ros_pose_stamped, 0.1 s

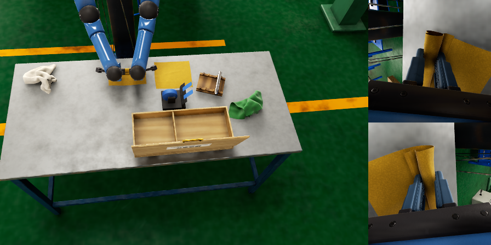R 416 -59 889, -66 5 -75, -74 5 67, 21. L 423 54 888, -67 5 -74, 74 -6 -67, 21. Base. Camera 1540 1 2312, -46 15 -88, 18 98 8
right_pose: {position: {x: 0.4159, y: -0.0591, z: 0.8887}, orientation: {x: 0.636, y: -0.684, z: -0.262, w: 0.242}}
right_gripper: {position: 0.0211}
left_pose: {position: {x: 0.4234, y: 0.0542, z: 0.8875}, orientation: {x: -0.685, y: -0.634, z: 0.244, w: 0.263}}
left_gripper: {position: 0.0213}
base: {forward: 0.0000, left: 0.0000, turn_left: 0.000}

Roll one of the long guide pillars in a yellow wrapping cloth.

right_pose: {position: {x: 0.4161, y: -0.0592, z: 0.8889}, orientation: {x: 0.637, y: -0.684, z: -0.262, w: 0.242}}
right_gripper: {position: 0.0000}
left_pose: {position: {x: 0.4235, y: 0.0541, z: 0.8880}, orientation: {x: -0.686, y: -0.633, z: 0.245, w: 0.262}}
left_gripper: {position: 0.0000}
base: {forward: 0.0000, left: 0.0001, turn_left: 0.000}
